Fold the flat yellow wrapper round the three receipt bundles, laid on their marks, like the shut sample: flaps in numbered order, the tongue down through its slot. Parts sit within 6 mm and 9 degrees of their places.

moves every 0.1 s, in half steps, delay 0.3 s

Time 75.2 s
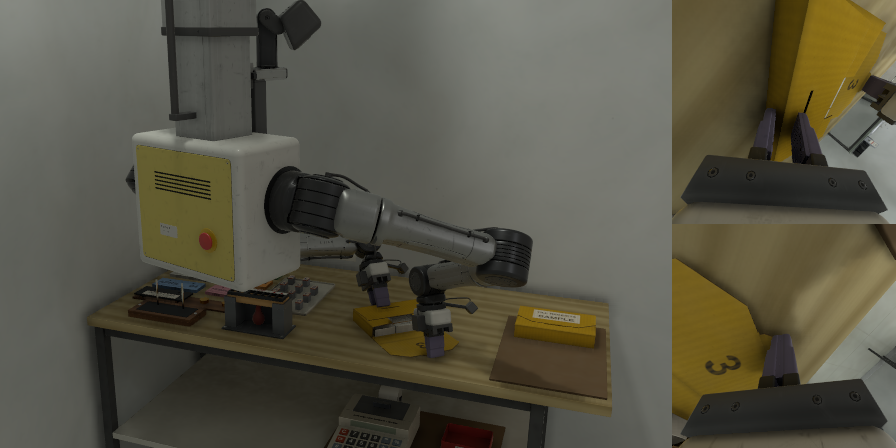C515 R562689638511596473536471411000e584609583 L533684699521582446529442424023e445638702

hold
R495504507
hold
hold
hold
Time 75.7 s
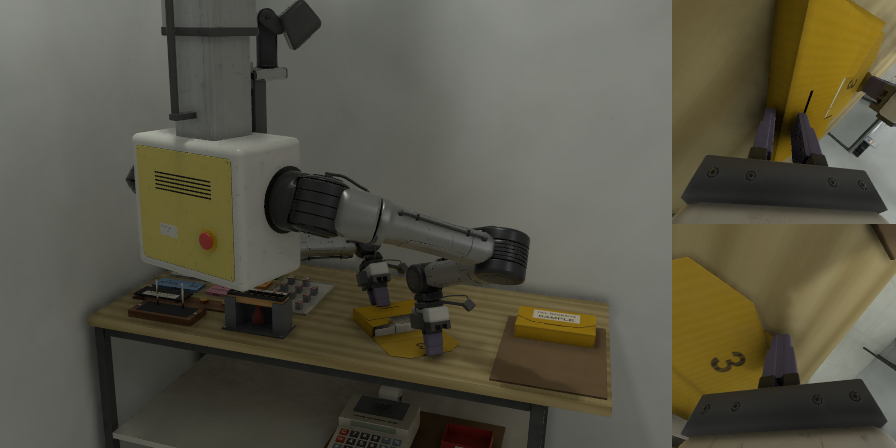C515 R562689639512595471536468412000e584609585 L533684699521582446529442424023e445638702

hold
hold
hold
hold
hold
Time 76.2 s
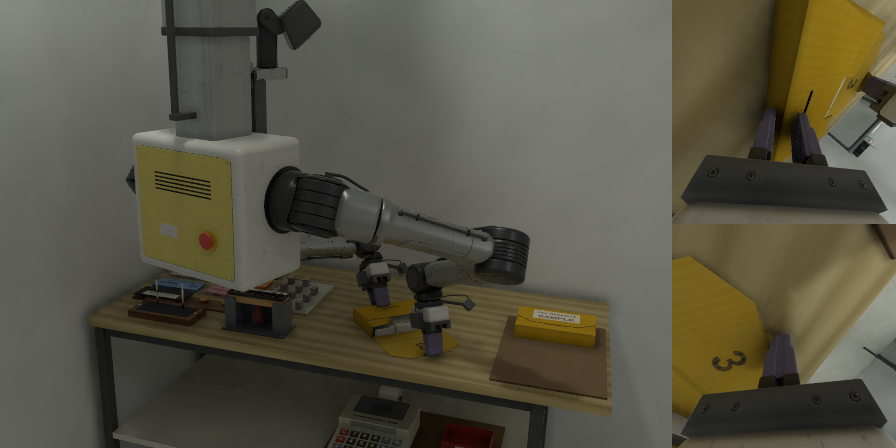C515 R562688639512595471536469412000e584609585 L533684699521582446529442424023e445638702

hold
hold
hold
hold
hold
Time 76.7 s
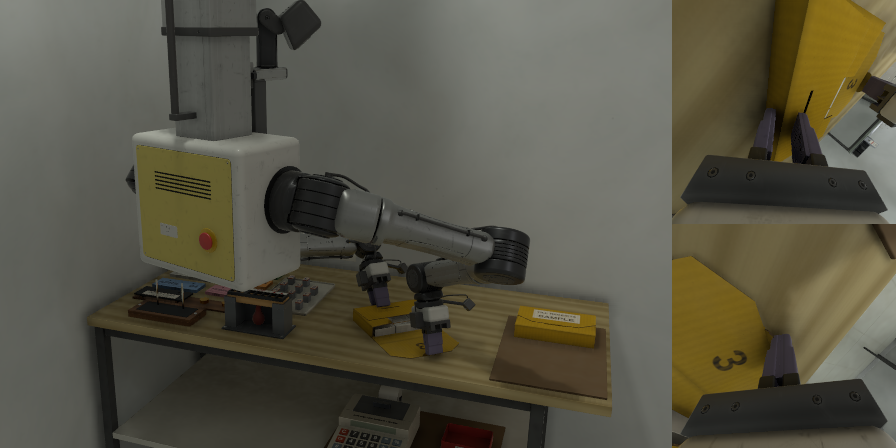C515 R562688640512595471536469412000e584609585 L533684699521582446529442424023e445638702

hold
hold
hold
hold
hold
